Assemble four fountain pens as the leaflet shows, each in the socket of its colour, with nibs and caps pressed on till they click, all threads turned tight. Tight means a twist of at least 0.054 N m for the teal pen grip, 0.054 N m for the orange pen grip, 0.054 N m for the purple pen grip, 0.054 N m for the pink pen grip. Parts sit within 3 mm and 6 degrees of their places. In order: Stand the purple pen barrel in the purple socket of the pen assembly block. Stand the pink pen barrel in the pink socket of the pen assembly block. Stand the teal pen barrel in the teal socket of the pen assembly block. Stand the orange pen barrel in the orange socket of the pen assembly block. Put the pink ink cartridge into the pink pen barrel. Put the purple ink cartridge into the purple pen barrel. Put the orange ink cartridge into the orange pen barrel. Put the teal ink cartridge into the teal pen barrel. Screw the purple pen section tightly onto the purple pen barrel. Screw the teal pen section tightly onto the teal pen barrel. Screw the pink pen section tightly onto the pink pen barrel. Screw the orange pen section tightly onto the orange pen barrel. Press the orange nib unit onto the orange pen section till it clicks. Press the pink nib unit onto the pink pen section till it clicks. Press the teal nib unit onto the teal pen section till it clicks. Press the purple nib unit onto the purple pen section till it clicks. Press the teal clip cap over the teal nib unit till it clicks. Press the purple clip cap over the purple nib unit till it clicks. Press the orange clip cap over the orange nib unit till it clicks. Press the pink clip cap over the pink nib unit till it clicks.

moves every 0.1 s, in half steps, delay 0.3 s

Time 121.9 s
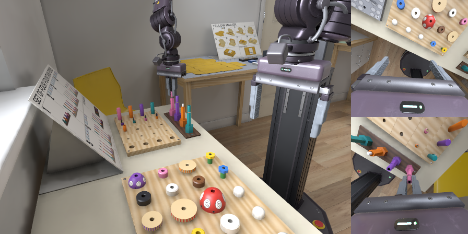C525 R496585476500600500419500558011e496457525 L554560352500600500431500573110e625520403

R502498501500522500500
hold
hold
hold
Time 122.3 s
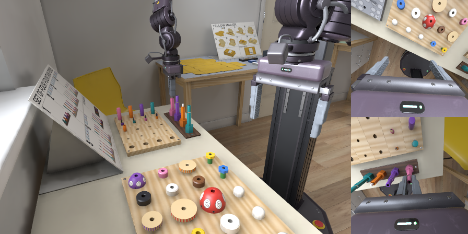C525 R496585476500600500477500597011e496457525 L554560352500600500431500573110e625520403

R502498499500492500500
R502498499500452500500
R502498501499408502500
R502500501499390502500
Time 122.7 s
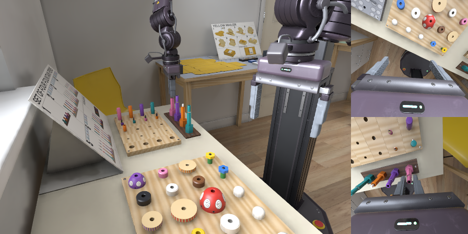C525 R496585476500600500478500598019e496457525 L554560352500600500431500573110e625520403

R502500501500386500500
R502498499500386500500
R502498499500388500500
R504498501500386500500
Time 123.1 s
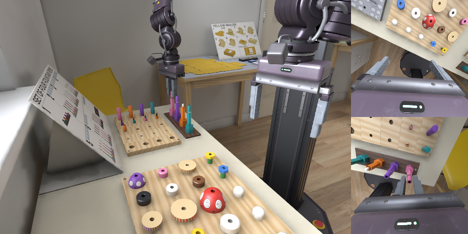C525 R496585476500600500428500569019e496457525 L554560352500600500431500573110e625520403

R504498501500386500500
R502498501499386502500
R502498501499386502500
R502498501500386500500e494498492
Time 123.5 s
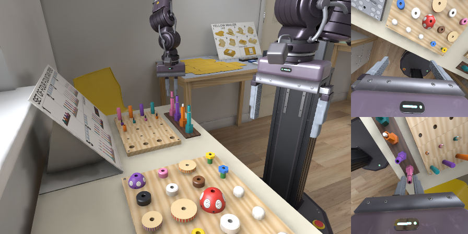C525 R496585476501600500401501489019e496457525 L554560352500600500431500573110e625520403

R502498501500386500500
R501498498499386502500
R504500501500386500500
R504500501500388500500
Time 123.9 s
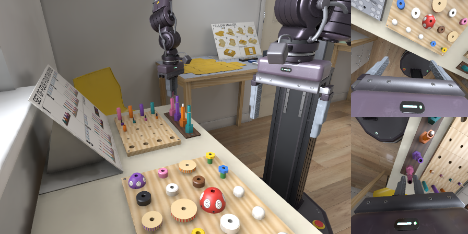C525 R496585476501600500445500416019e495457524 L554560352500600500431500573110e625520403

R504498501499388502500
R502498499499386502500
R502498501500386500500
R502498501500386500500e494496492
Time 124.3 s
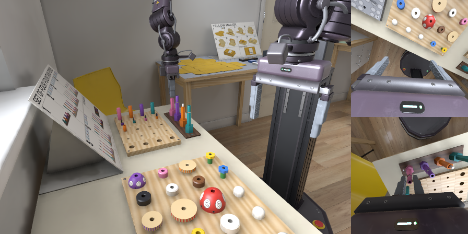C525 R496585476501600500529500404019e495457524 L554560352500600500431500573110e625520403

R502498499500386500500
R502498499500386500500
R504500501500394500481
R502498501499436502500
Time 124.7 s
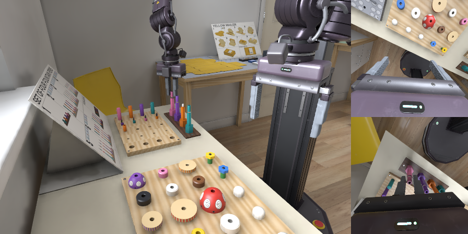C525 R496585476500600500592500461019e494456524 L554560352500600500431500573110e625520403

R502498501499478502500
R502498501
hold
hold
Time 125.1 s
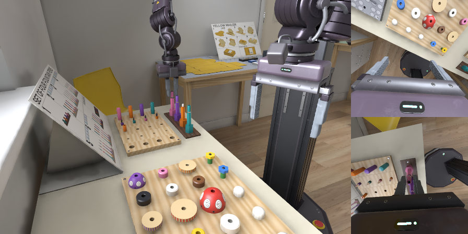C525 R496585476500600500595500531014e494456523 L554560352500600500431500573110e625520403

R502498501500550500500
R502498501500598500500
R502498501500612500500
R502498501500614500500
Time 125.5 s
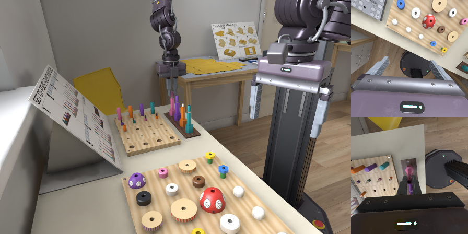C525 R496585476500600500596500527011e494456523 L554560352500600500431500573110e625520403

R502498501500614500500
R504498501500614500500
R504498501500614500500
R502500501502612501500
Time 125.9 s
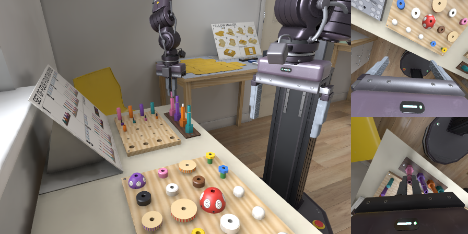C525 R496585476500600500583500444011e495456524 L554560352500600500431500573110e625520403

R502500501502612501500e495502495
R504498501500614500500
R504498501500614500500
R504500501500614500500
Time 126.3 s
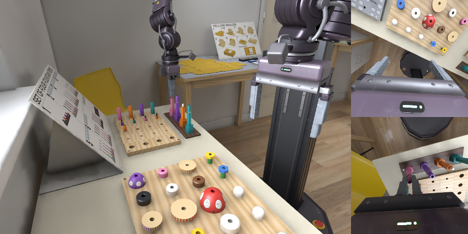C525 R496585476500600500511500401011e495457524 L554560352500600500431500573110e625520403

R504500501500614500500
R502498501501614498500
R502498501501614498500
R504498501500614500500
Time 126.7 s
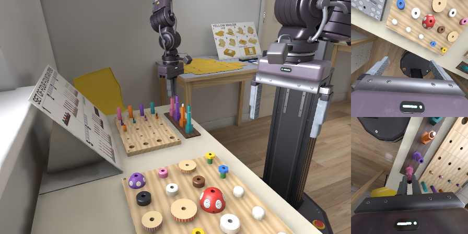C525 R496585476500600499431499428011e495457525 L554560352500600500431500573110e625520403

R504498499500614500500
R502498499501614498500e495500495
R502500501501612498500
R502500501500612500500
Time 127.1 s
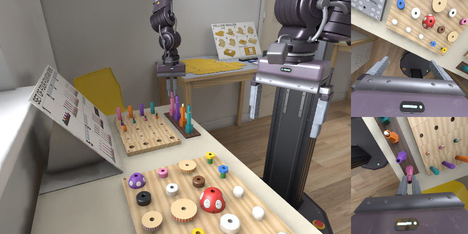C525 R496585476500600499400500507011e496457525 L554560352500600500431500573110e625520403

R504498501500614500500
R502498501500606500510
R502498501500566500508
hold
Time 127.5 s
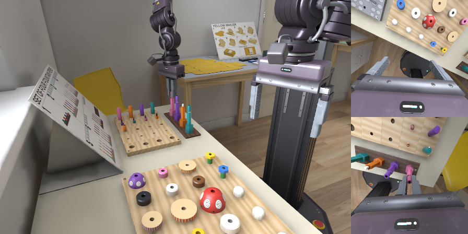C525 R496586476500600500441500581011e496457525 L554560352500600500431500573110e625520403

R502498499500504500500
R502498499
hold
R502498501500490500500
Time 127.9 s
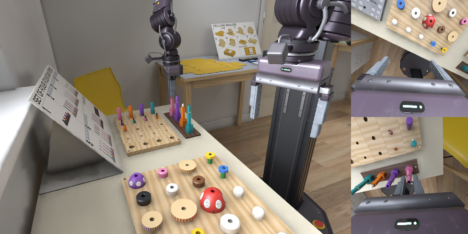C525 R496585476500600500478500598021e496458525 L554560352500600500431500573110e625520403

R502498501500450500500
R502500501500408500500
R502500499500390500500
R502498499499388502500
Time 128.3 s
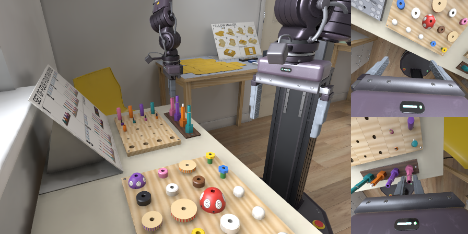C525 R496585476500600500470500595019e496458525 L554560352500600500431500573110e625520403

R502498501499386502500
R504498501500386500500e493494494
R504498501500388500500
R501498498500388500500
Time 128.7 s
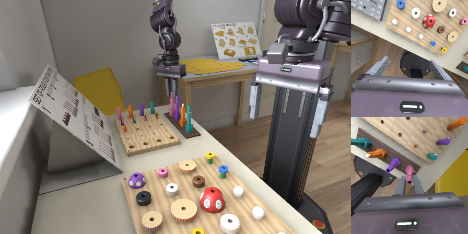C525 R496586476500600500409500542019e496458525 L554560352500600500431500573110e625520403

R504498501500386500500
R502498499499386502500
R502498501499386502500
R502498501500386500500
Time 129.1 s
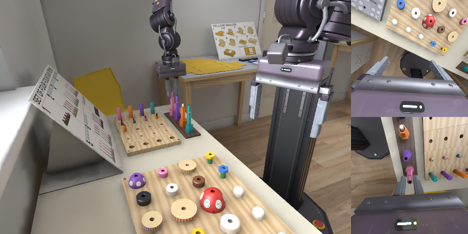C525 R496586476501600500409500458019e495457524 L554560352500600500431500573110e625520403

R504498501500386500500
R504500501500386500500
R502500501499388502500
R502498499499386502500
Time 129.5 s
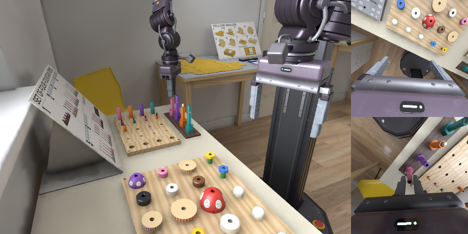C525 R496585476501600500475500403019e495457524 L554560352500600500431500573110e625520403

R502498499500386500500e493496494
R502498501500386500500
R500498500499386502500
R504498501500388500500
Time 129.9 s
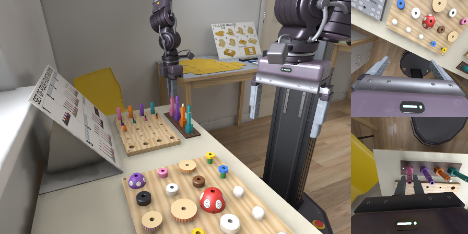C525 R496586476500600500558500419019e495457524 L554560352500600500431500573110e625520403

R502498499500388500500
R502498501500394500481
R502498501500434500500
hold
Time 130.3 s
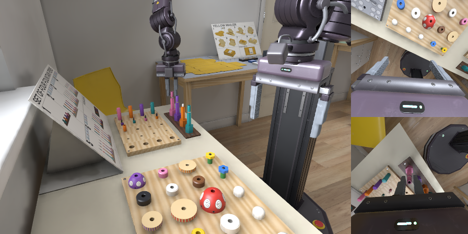C525 R496585476500600500600500492019e494456523 L554560352500600500431500573110e625520403

hold
R502498501499500502500
hold
hold
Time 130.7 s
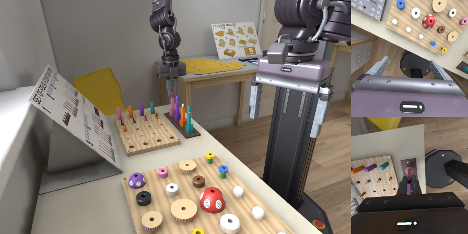C525 R496585476500600500595499532011e494456523 L554560352500600500431500573110e625520403

hold
R502500499500548500500
R502500499500598500500
R502498501500612500500e497500495
R502498501500614500500
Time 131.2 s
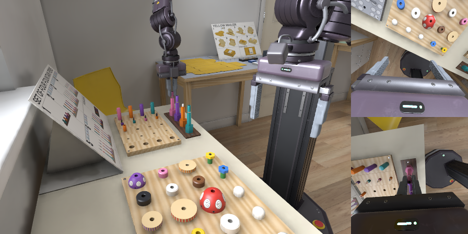C525 R496585476500600500595500532011e494456523 L554560352500600500431500573110e625520403

R502500501500614500500
R502500501500614500500
R502498501502614501500
R502498501502614501500
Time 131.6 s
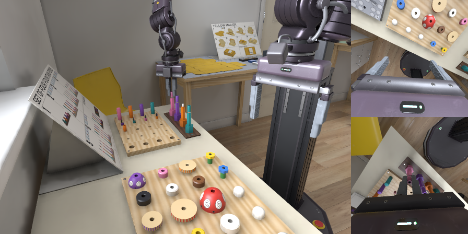C525 R496585476501600500589499454011e494456523 L554560352500600500431500573110e625520403

R502498501500612500500
R504498501500612500500
R504498501502614501500
R502498501502614501500
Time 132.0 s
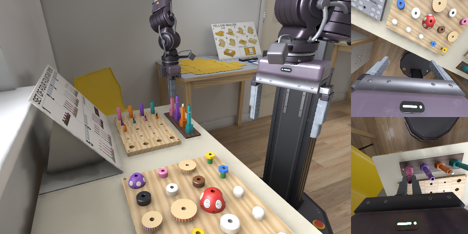C525 R496586476501600500521500402011e495457524 L554560352500600500431500573110e625520403

R504500501500614500500
R504500501500614500500e497502495
R502498501501614498500
R502498501501614498500
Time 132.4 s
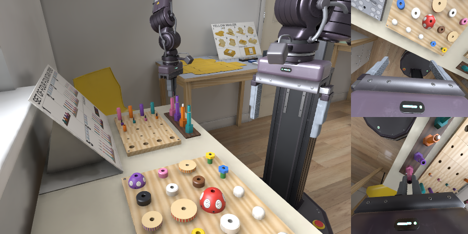C525 R496586476500600500439500421011e495457524 L554560352500600500431500573110e625520403

R504500501500612500500
R504500501500612500500
R504498501500614500500
R504498501500614500500
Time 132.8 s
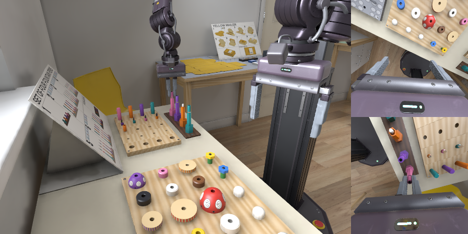C525 R496586476500600500400500497011e495457525 L554560352500600500431500573110e625520403

R502498501500614500500
R502498499500608500500
R500498500500568500500
hold
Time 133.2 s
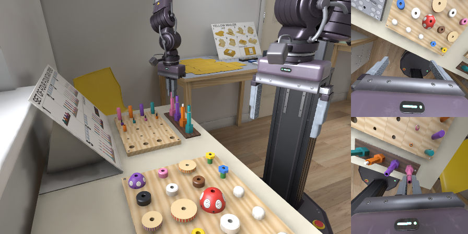C525 R496586476500600500432500574012e496458525 L554560352500600500431500573110e625520403

hold
hold
R502498501500488500500
R502498501500478500516
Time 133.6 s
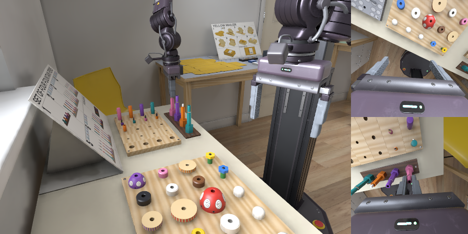C525 R496586476500600500477500597011e496458525 L554560352500600500431500573110e625520403

R502500501499484502500
hold
hold
R502498499
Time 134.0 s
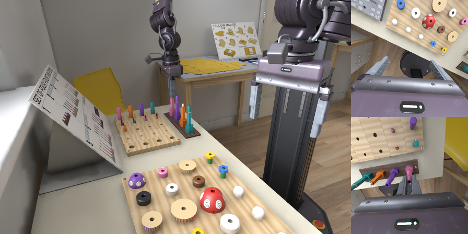C525 R496586476500600500469500595011e496458525 L554560352500600500431500573110e625520403

hold
R502494499500492500500
R504474499500452500500
R501454498500408500500
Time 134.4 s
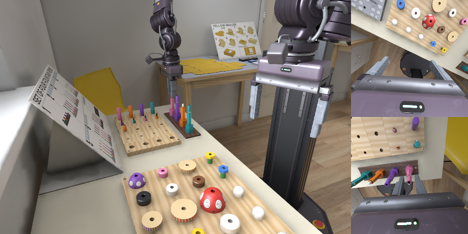C525 R496586476500600500467500594027e496458525 L554560352500600500431500573110e625520403

R492452492500390500500
R481462480500386500500
R470478467500384500500e486506482
R459492460500386500500e478514469
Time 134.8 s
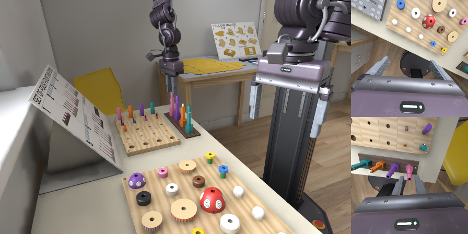C525 R496581476500600500435500576027e497455527 L554560352500600500431500573110e625520403

R454500456499386502500
R456504457502386501500
R456508457502386501500
R458510457499386502500
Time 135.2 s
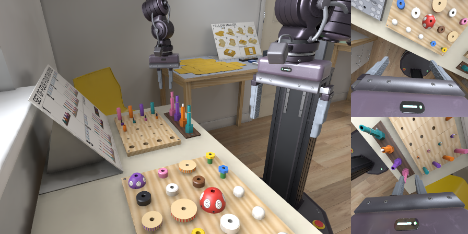C525 R489575469500600499400500499027e495455525 L554560352500600500431500573110e625520403

R457514459498386501500
R457516459500386500500e477516448
R457516459500386500500e475514439
R457518459499386502500e479514440
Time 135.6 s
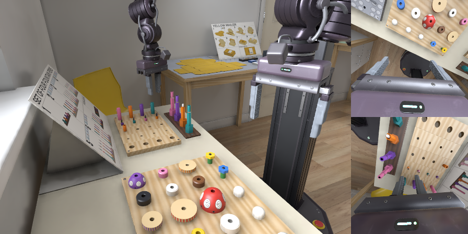C525 R478578460500600500437500422027e490460516 L554560352500600500431500573110e625520403

R459522460499386502500e482512439
R459522460499386502500
R459524462499386502500
R463528463500386500500
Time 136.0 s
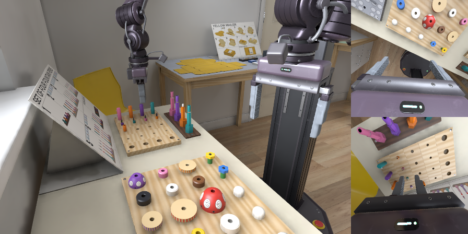C525 R468582451501600500520500402027e485463504 L553560352500600500431500573110e625520403

R464532465500386500500
R467536468499386502500
R477536477498386501500e501510428
R487534486499386502500e504512439
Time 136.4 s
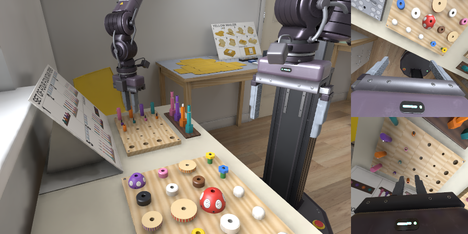C525 R458588442501600501588500453027e482466489 L554560352500600500431500573110e625520403

R495538495499386502500e511524453
R502542499500394500500e516530459
R502526501500434500500
hold
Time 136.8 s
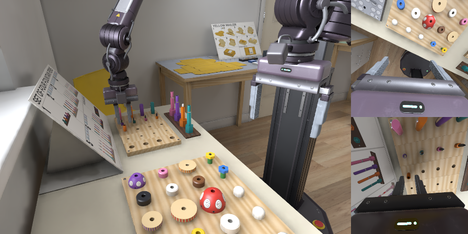C525 R452597436500600500592500538027e482468474 L554560352500600500431500573110e625520403

hold
hold
hold
R504498501500500500473
